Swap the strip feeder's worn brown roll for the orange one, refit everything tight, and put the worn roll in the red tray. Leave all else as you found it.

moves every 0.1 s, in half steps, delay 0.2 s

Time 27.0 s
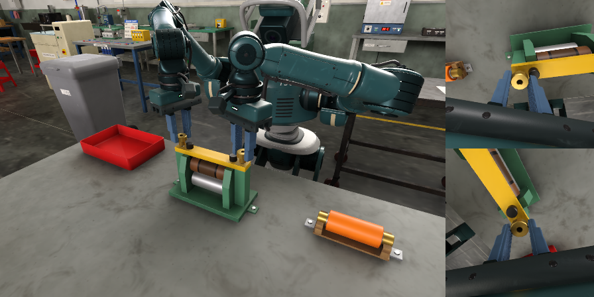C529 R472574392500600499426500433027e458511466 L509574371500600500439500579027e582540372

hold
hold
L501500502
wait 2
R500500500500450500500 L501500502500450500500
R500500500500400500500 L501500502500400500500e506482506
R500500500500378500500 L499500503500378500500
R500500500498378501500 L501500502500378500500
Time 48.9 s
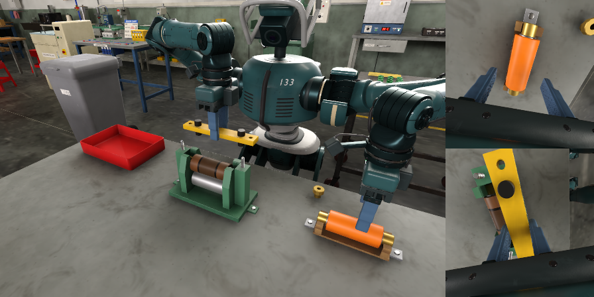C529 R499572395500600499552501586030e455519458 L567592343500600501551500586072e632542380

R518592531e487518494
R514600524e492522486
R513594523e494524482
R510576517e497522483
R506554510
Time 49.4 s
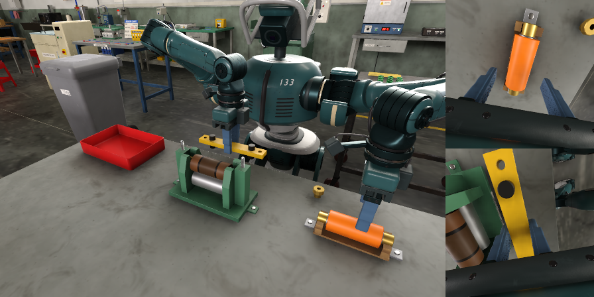C529 R505594405500600499552501586030e452524456 L567592343500600501551500586072e632542380

R503534505
R501522502
R500512500
R500508500
hold
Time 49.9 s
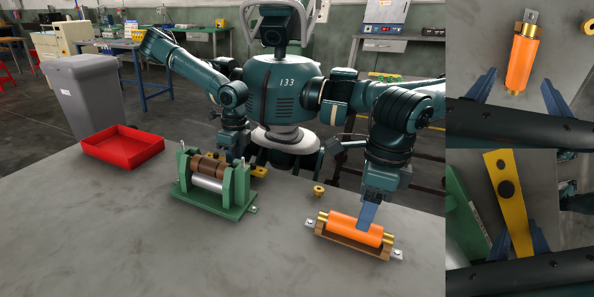C529 R506607407500600499551500586030e452528454 L567592343500600501551500586072e632542380

hold
R500502500500500500516
hold
hold
hold
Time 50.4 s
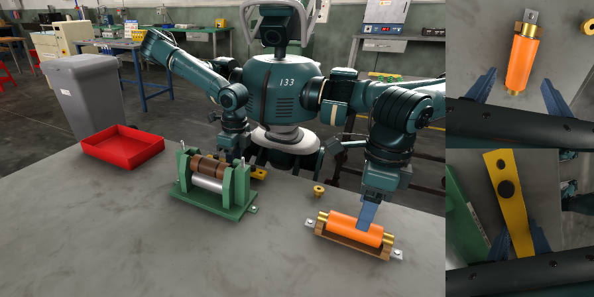C529 R506608407500600499551501586040e452528453 L567592343500600501551500586072e632542380

hold
R500490500
R500478500
R499456498
R497438495500500500522
R494418490
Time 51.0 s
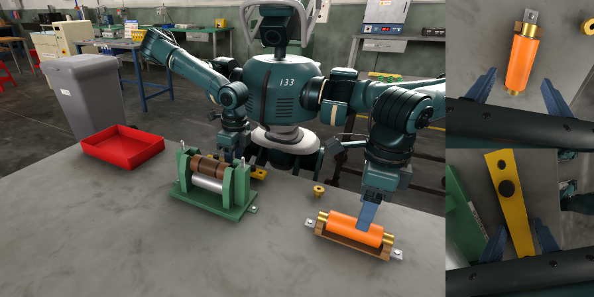C529 R506605407500600499551501586046e452527455 L567592343500600501551500586072e632542380

R492410486e509468520
R488408479
R483416471
R475438452
R467462431
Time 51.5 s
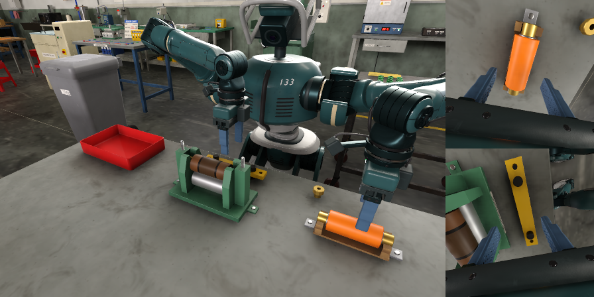C529 R504583403500600499551501586068e453520459 L567592343500600501551500586072e632542380

R462480418
R459488417
R467492434
R478496453
R489498476
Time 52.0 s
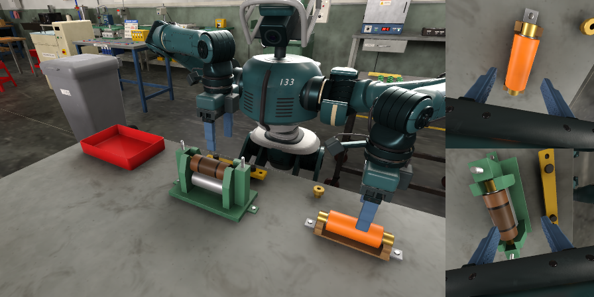C529 R495574385501600500552500586068e459525450 L567592343500600501551500586072e632542380

hold
hold
hold
R497510502 L497508502
R495524503e491502505 L493516504500502500500
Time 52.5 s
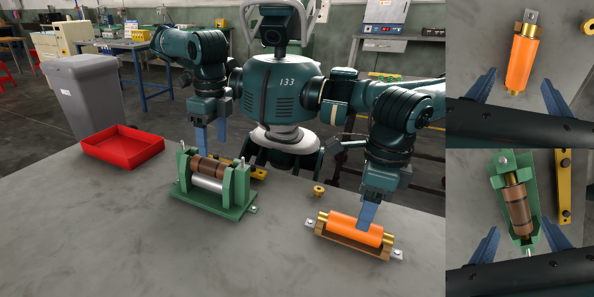C529 R493574380500600499551500586068e460525448 L567592343500600501551500586072e632542380

R491540505e487506505 L491526505
R491552505 L492534502
R495558503 L495544503
R498556501 L498548501
R500542500 L500540500
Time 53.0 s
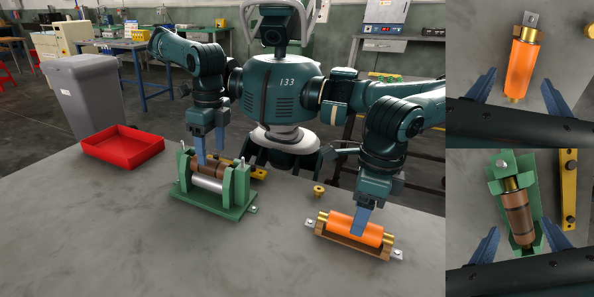C529 R491583381500600499552501586068e457528449 L565598344500600501552500585072e632544379

R500528500500498500460 L500528500500500500460
R500514500500500500460 L500514500499500498460
R500504500500500500460 L501506502500500500460
R500500500500500500460 L500500500500500500460
R500500500500500500460 L500500500500500500460
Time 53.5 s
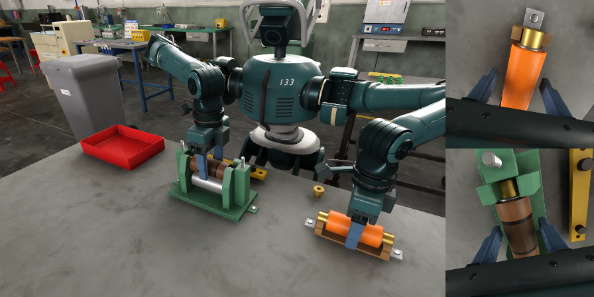C529 R491591381500600499551501586051e456531448 L565606344500600500552499585059e632546378

R500500500500500500490 L500500500500500500460
R500500500500500500490 L500500500500500500490
R500500500500500500490 L500500500500500500490
R500498500 L500498500500500500490
R500490500 L500490500
R500478500 L500478500
R500456500 L498458501
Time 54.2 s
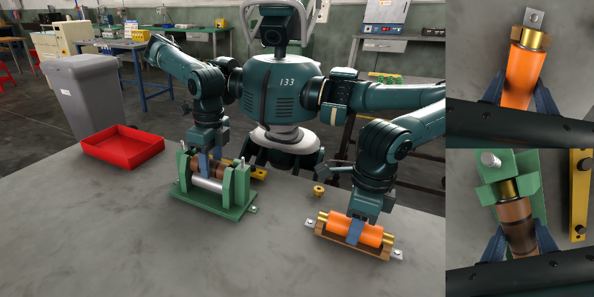C529 R491591381500600499551500586043e456531448 L565606344500600501552499585043e632546379

R500436500 L497444502
R500422500 L494434506
R500416500 L492432509e492472507
R500418500 L491434512e493470508
R499430503 L488436516
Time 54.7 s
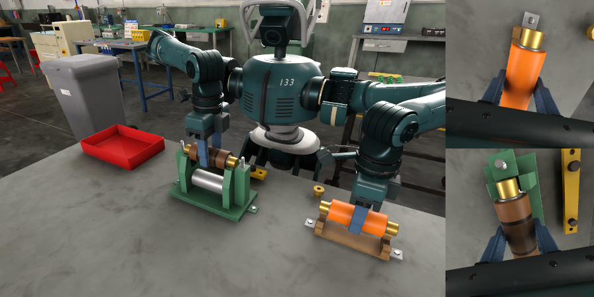C529 R491579381500600500551500586043e458526449 L564594344500600501552499585043e631542380

R485458513 L481440523
R468484528 L470444531
R442496547e449490552 L452450549
R423494563e436492569 L435454563
R413492573e431498577 L426458572
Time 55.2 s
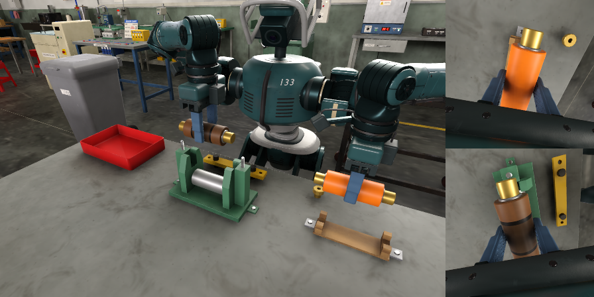C529 R486568385500600499551501586043e455522455 L559580350500600501552499586043e626534380

R413494573e436506578 L424462572
R414496571e442510580 L421472567
R415498570e448514578 L416482562
R417508568e453520578 L411490558
R417518568e456528576 L407494556
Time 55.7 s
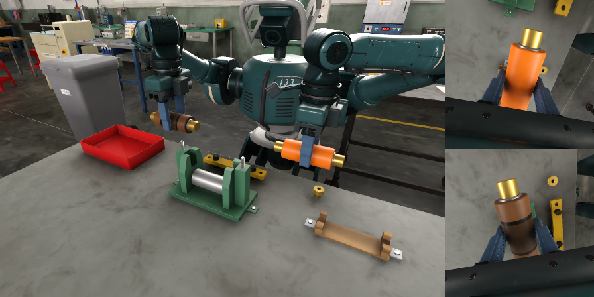C529 R463568403500600499551501586043e438524476 L539572368500600500552500585043e611524381

R419528567e459534577 L406496554
R421534567e462538575 L405494555498500501500
R422538566e468540574 L407496556
R421538564500502500500e475542572 L413496553
R421538564e478546570 L431496540
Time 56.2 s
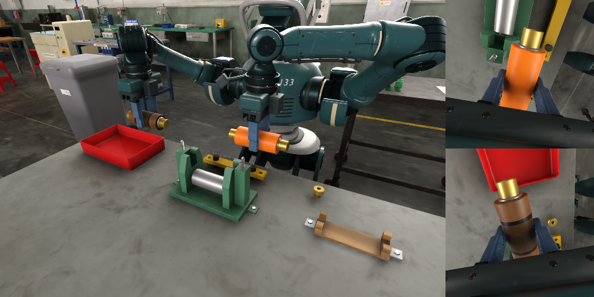C529 R442576421500600499551501586043e427534496 L514572383500600500552500585043e587519383

R424536565e483544567 L451494528
R424536565e489544564 L477494513
R427534561e494540559
R440528548e497532543
R460516535e499520531 L503494501
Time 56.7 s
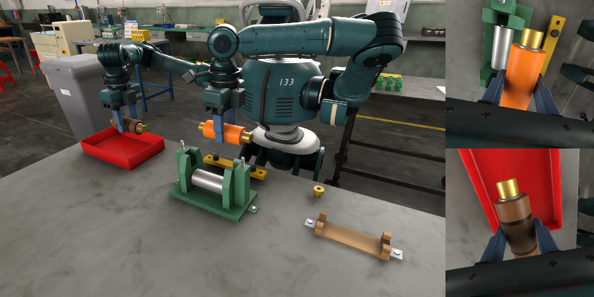C529 R420587438500600499552501586043e423546514 L500572391500600500552500585043e576518386

R482504517
R496498505
hold
hold
hold
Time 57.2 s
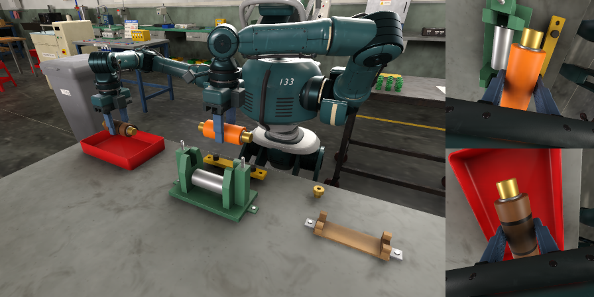C529 R413591444500600499552500586043e423549518 L500572391500600500552500585043e576518386

hold
R501492502
R503492501
R503492501
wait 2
R501504502 L494496494
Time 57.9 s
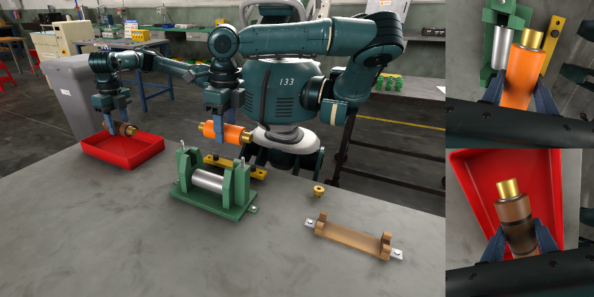C529 R413591444500600500552500585043e423549518 L500572391500600500552500585043e576518386

R501516502 L484500484
R500536500 L469506470
R500546500 L462512462
R501546502 L468518465
R503536501 L481522479498502501500
R503524501 L491522492
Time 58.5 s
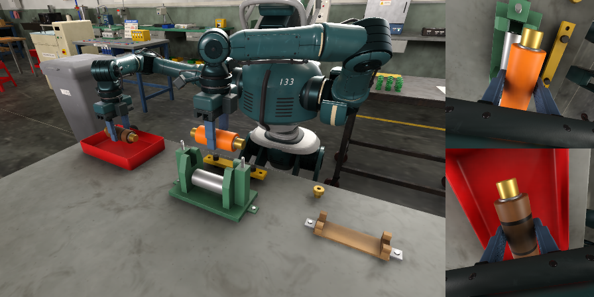C529 R413600444500600500552500586043e422552519 L493575384500600500552500585043e568522386

R500514500 L497524499
R500508500 L503524501
R503504501 L503522501
R503498501 L503522501
L501524502
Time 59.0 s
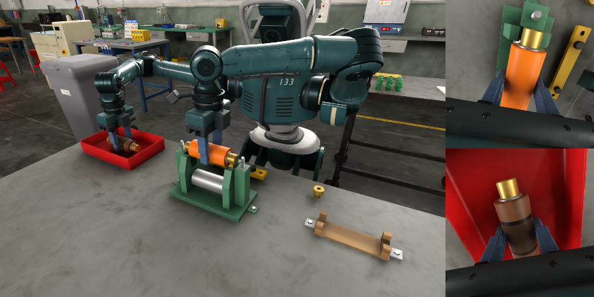C529 R413607444500600500552500586043e422554519 L492582382500600499553501585043e567525384

L501526502
L501528502
L501522502
L503512501
L501502502
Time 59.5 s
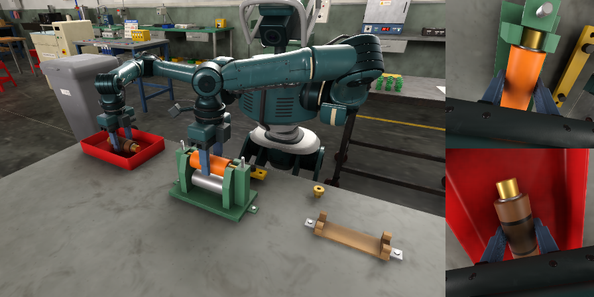C529 R413607444500600500552500586043e422554519 L491591382500600499552501585043e567528382

hold
hold
R500500500500502500516 L501504502500500500516
hold
R501500502500500500500
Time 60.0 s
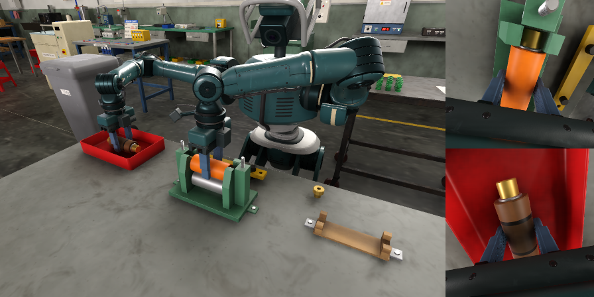C529 R413607444500600499552501585047e422554519 L491592382499600499553501585048e567528382

hold
R500494500 L500492500
R500480500 L500478500
R500460500 L500454500
R501442502e504480500 L498432501
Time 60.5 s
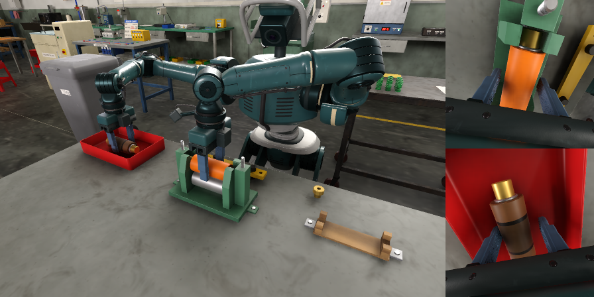C529 R413605444500600499552501585059e422553519 L491590382499600499553501585059e567528382

R508440498500500500490e504476495 L505422501
R519452493e504476491 L517426502
R532468488e502482487 L542446501500500500487
R544482484 L574472504
R553492479 L597490504
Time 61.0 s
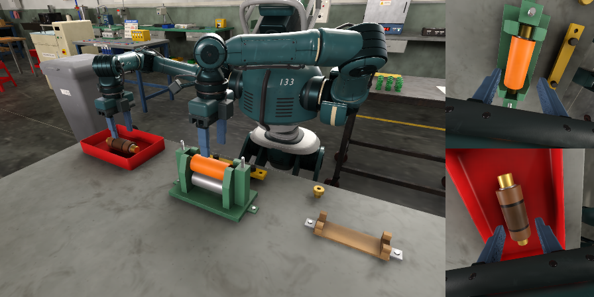C529 R417593442500600499552501585049e423548517 L495573383499600499553501585059e571521385

R558496476 L607498505
R567498473 L609506504e604494493
R581500467 L608512503
R594502462 L603524498
R600504461e509464444 L596544491501498497500
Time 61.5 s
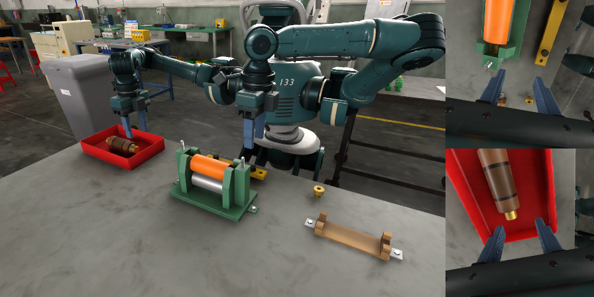C529 R434591436500600499552501585049e423544510 L522572384499600499553502585046e599519383

R602504460e514460436 L590560488
R602502460e519462429 L587566487
R602504460500498500500e522466425 L584566486
R602504460e529468421 L583566484
R603504459e534470418 L572558489
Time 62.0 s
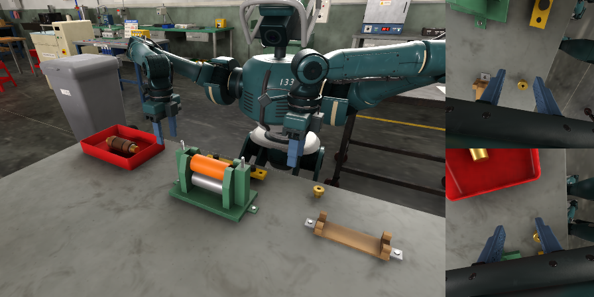C529 R461592425499600499552501585049e427535493 L546587380500600499552501586046e622530381

R601504458e540472417 L555544491
R601502458e547474417 L532526495
R601502458e553478419 L512510497
R602502460e558482420
R600504461e563484425
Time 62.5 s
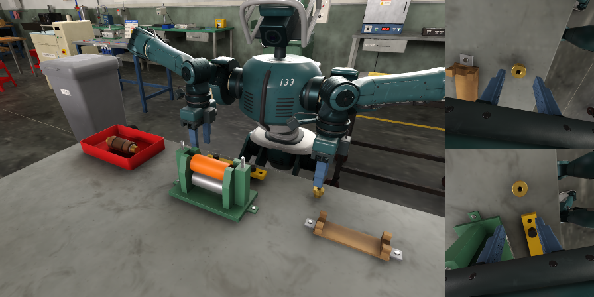C529 R488593414499600499552501586049e439527470 L559597378500600499552501586046e634539383

R587504466e558490437 L500500500
R566502474e545494453
R538500483e528498472
R515500494e511500491
Re502500499
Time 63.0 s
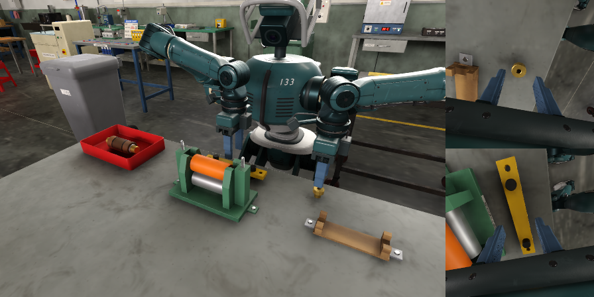C529 R508594406499600499551501586049e452524455 L559597378500600499552501586046e634538383

hold
R499500498
hold
hold
L499502498
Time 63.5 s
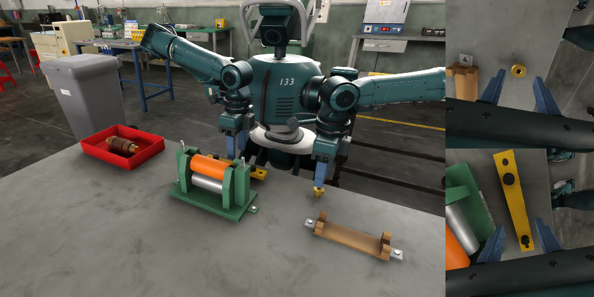C529 R508594406500600499551501586049e453525455 L559597378500600499552501586046e634538383

hold
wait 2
R495508503
R490518506
R490528506
R495534503
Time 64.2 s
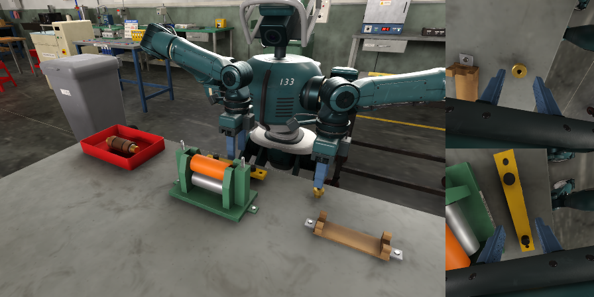C529 R507595406500600499551501586049e452525456 L558597378500600499552501586046e634539383

R498540501
R500542500
R500536500
R500528500500500500460
R500516500500500500460
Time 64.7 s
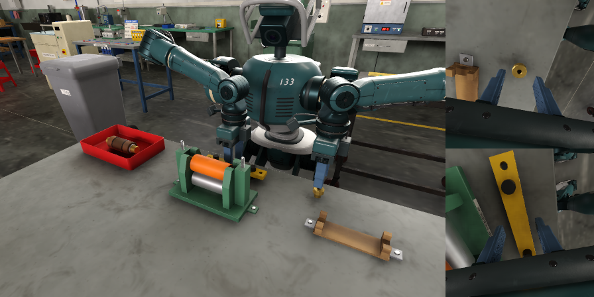C529 R506605407500600499551501586049e451529453 L558597378500600499552501586046e634539383

R500506500500500500460
hold
hold
R500500500500500500460
R500500500500500500463
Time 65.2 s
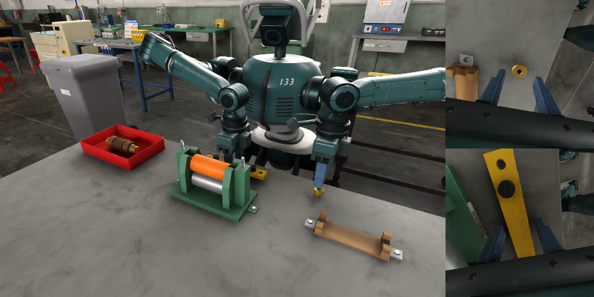C529 R506608407500600499551501586042e451530453 L558597378500600499552501586046e634539383

hold
R500498500
R500490500
R500476500
R498450497
R497426495e503470521
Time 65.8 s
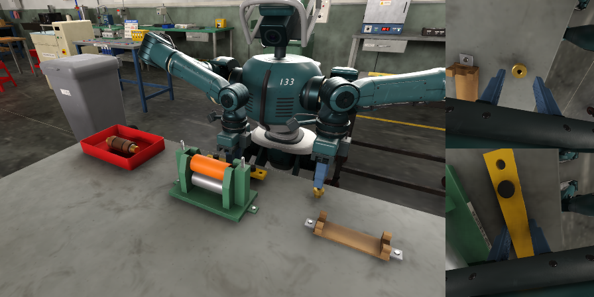C529 R506607407500600499551501586030e450530453 L558597378500600499552501586046e634539383

R497404495e508464526
R495394491e510464525
R492396486e511470519
R487408477e513478511
R475434457500498500500e513492495
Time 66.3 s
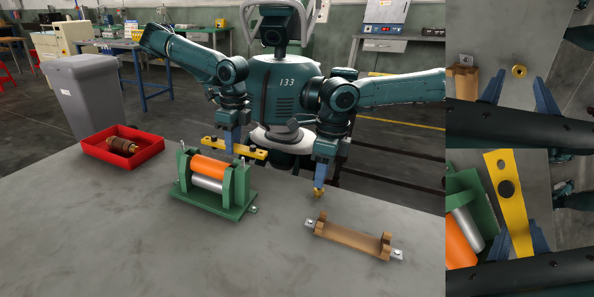C529 R505585405500600499551501586030e452522459 L558597378500600499552501586046e634539383

R461460432e515506478
R450482418e518518467
R449492416e522522462
R461494432e520518467
R473494453e517512477
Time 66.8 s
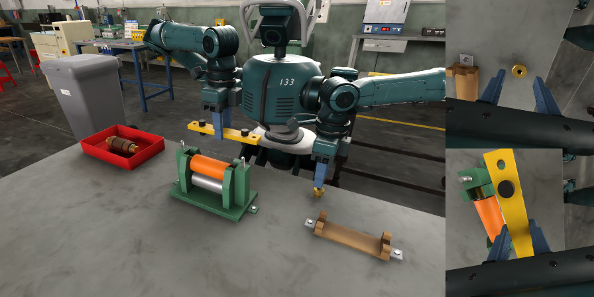C529 R496573390500600500551500586030e457524453 L558597378500600499552501586046e634539383

R486496476e509506488
Re502502496
hold
hold
hold
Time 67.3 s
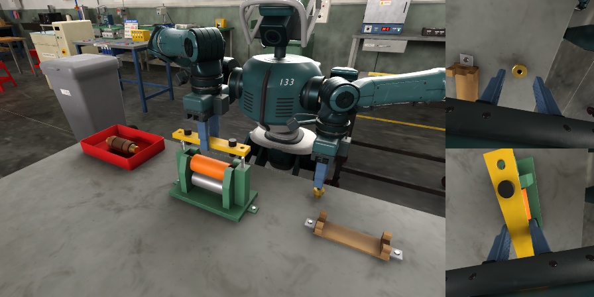C529 R491573381500600499551501586030e459526449 L558597378500600499552501586046e634539383

hold
hold
R500496500
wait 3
R500500500
R500506500
R500512500
R500514500
R500516500
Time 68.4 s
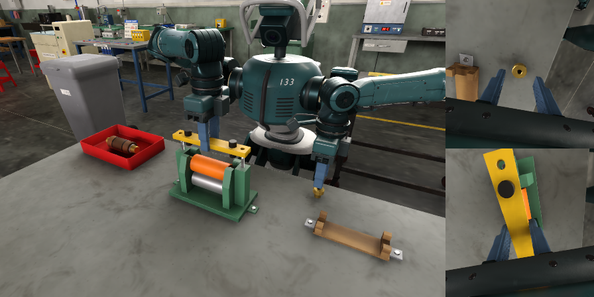C529 R491574381500600499551501586030e458526449 L558597378500600499552501586046e634539383

R500518500
R500524500
R500522500
R500516500
R500510500
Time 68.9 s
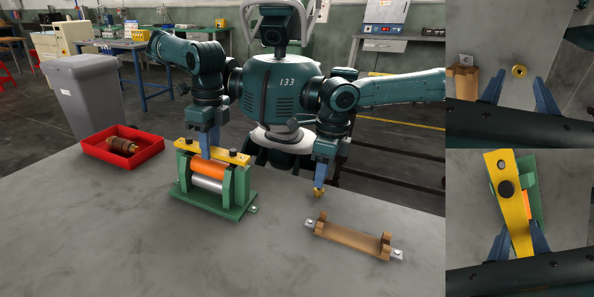C529 R491580381500600499551501586030e457529449 L558597378500600499552501586046e634539383

hold
hold
R498502501500500500514
hold
hold
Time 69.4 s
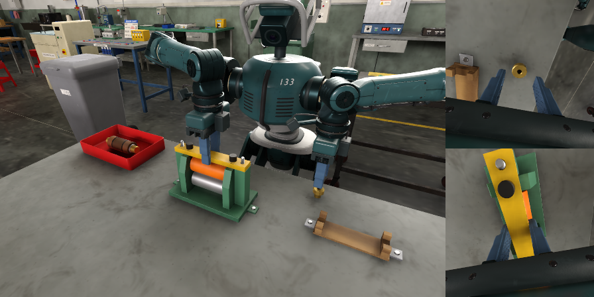C529 R491582381500600499551501586030e456529448 L558597378500600499552501586046e634539383

hold
R503498501
R501488502
R500474500
R498456504500496500500
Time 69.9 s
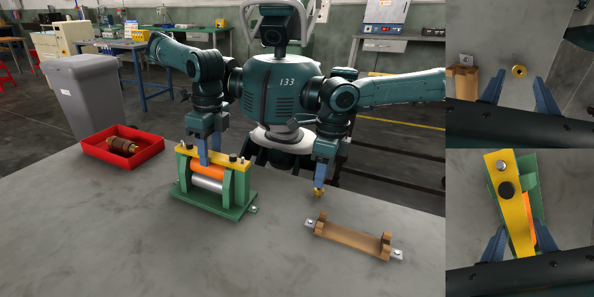C529 R491582381500600499551501586044e456529449 L558597378500600499552501586046e634539383

R496448514500488500503
R487460542500466500500e479480535
R476480571500442500500e450488554
R469494594500424500500e430500570
R465504603502412499500e424514576
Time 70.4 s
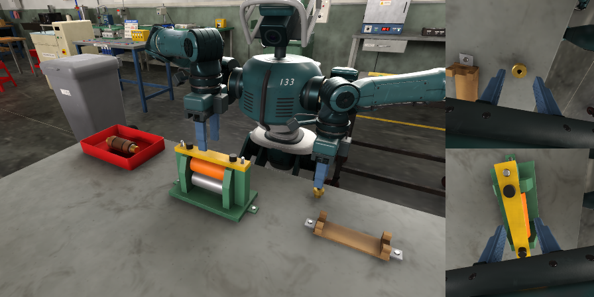C529 R489572387500600499535501594047e452525456 L559597378500600499552501586046e634539383

R464512606503408501500
R466522601501404502500
R466546582501400502500
R469570562503396501500e450556545
R472584548503396501500e457558538
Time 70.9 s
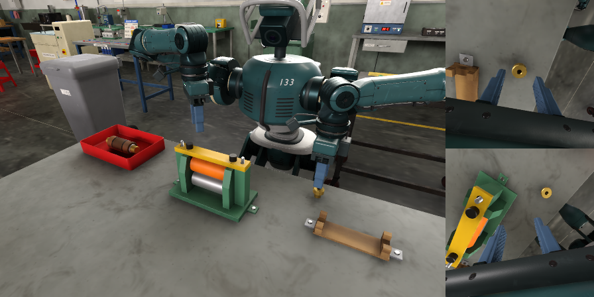C529 R480575413500600498456501590047e433533474 L558597378500600499552501586046e634539383

R476584542502398499500e464560534
R480570533502418499500e474550527
R485550522500442500500
R493524511501470502500
R498508504501490502500
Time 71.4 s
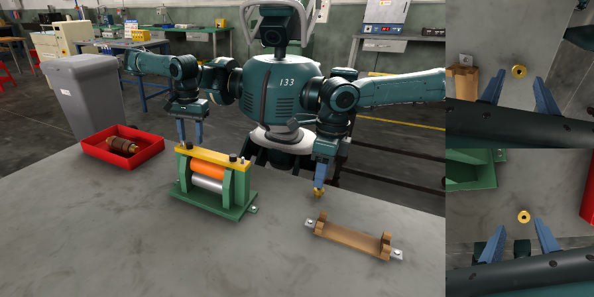C529 R473595424500600499404501527047e425546483 L558597378500600499552501586046e634539383

R500500500500498500500
hold
hold
R502510499 L500510500
R502522499 L499520498
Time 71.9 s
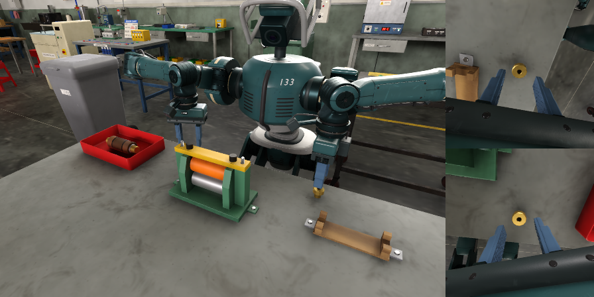C529 R473597425500600499402500518047e425547483 L558597378500600499552501586046e634539383

R501534502 L501534497
R501540502 L502540499
R500534500 L500534500
R499524498500500500460 L500522500500498500460
R500512500500500500460 L500512500501498502460
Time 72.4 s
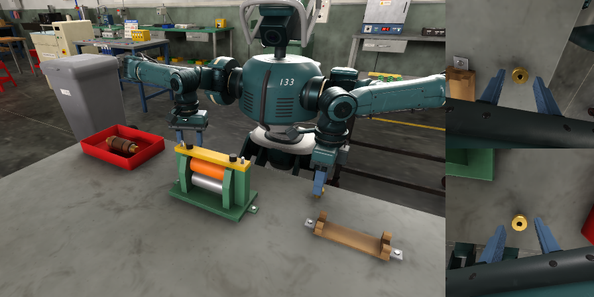C529 R473604425500600499402500518047e424551483 L559604378500600499552501586046e633541381

R500504500500500500460 L500504500501500502460
R500500500500500500466 L500500500500500500465
hold
hold
R500498500 L500498500
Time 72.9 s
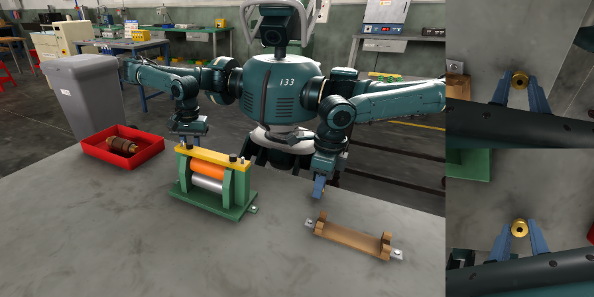C529 R473607425500600499402500518027e424551482 L558607378500600500551501586026e633542381

R500488500 L498488501
R501474497 L495476499
R500450488 L482452497500494500500
R499428478e514462488 L466432497500486500500
R498410469 L451418496500482500500
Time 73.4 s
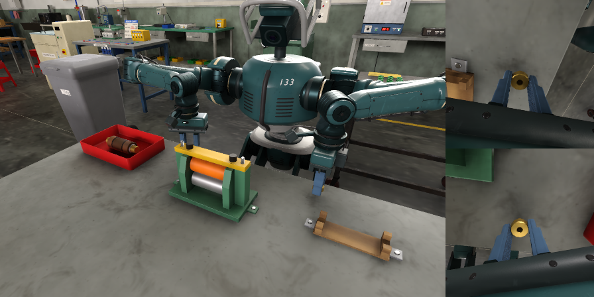C529 R473601424500600499402500518027e424549482 L557601377500600499550501587026e632540381

R498402464 L445412492500478500500e445442504
R499402462 L442410492500478500500e439442507
R499406459 L440410493500478500500e439446510
R499424445 L435422491500480500500
R500448431 L427436489500484500500
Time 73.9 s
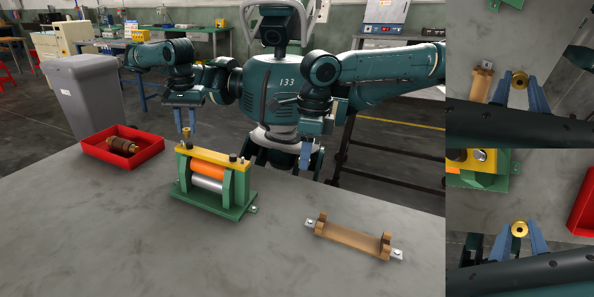C529 R473576415500600499402500518027e431538475 L543579376500600499532500595026e618526382

R499470418 L419460487
R499482415 L410478485500496500500
R500492428 L408490484
R499496450 L409492486499500503500
R499498475 L427494489
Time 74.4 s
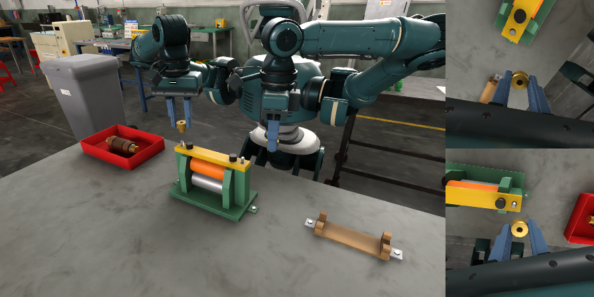C529 R473568395500600500402500518027e441534460 L521568373501600500525500597026e595519383

L452494493
L476498495
R500500500 L492500498
hold
hold
